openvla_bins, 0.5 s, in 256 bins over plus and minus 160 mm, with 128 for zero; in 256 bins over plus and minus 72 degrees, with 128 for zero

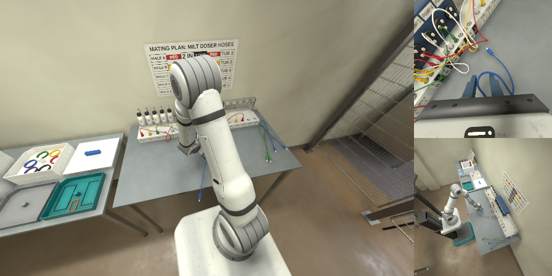R -23 43 851, 30 3 95, 74 62 -26, 28. Base. Head -17 47. Camera 747, 0 -68 -73

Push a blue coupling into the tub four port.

170 128 160 123 121 91 65 128 128 128 128 128
